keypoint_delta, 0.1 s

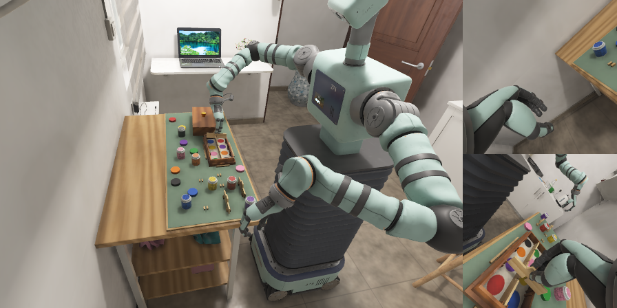R -27 605 970, -10 99 -8, 17 -7 -98, 0, tips 12 33 105, 20 45 106, 5 45 106. L 90 548 407, 0 100 0, 92 0 40, 21, tips 13 -23 105, 20 -56 106, 5 -56 105. Base. Camera 695, 4 60 80, 100 -6 0

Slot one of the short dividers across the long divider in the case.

R503503502496499496498499497t500509497i499496498m500496498 L500500500496500499504500502t500501500i500500500m500500500 B500500500
